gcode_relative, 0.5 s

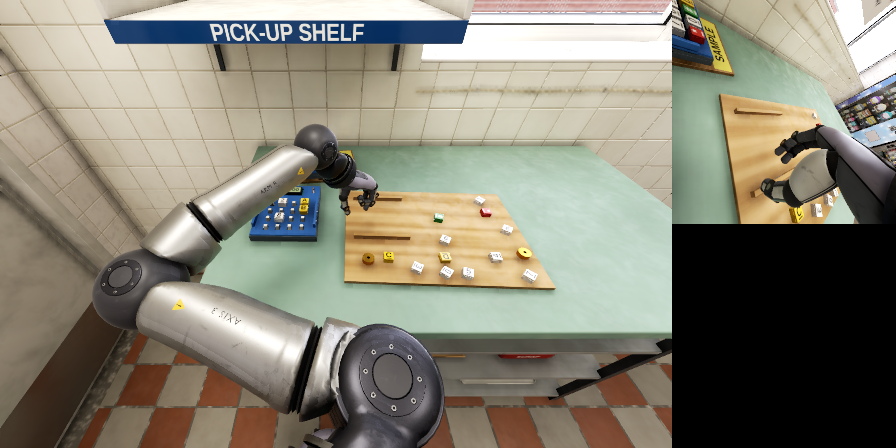R 214 -499 81, 1 1 -100, -60 -80 -1, 31, tips 12 18 104, 20 62 105, 5 61 105, -8 34 55. Base. Head -67 45. Camera 83 -77 463, 28 -65 -70, -92 -39 0

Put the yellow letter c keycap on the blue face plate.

G91 G1 X-66.4 Y38.0 Z-6.9 A-0.3 B0.0 C-24.0 S31.2
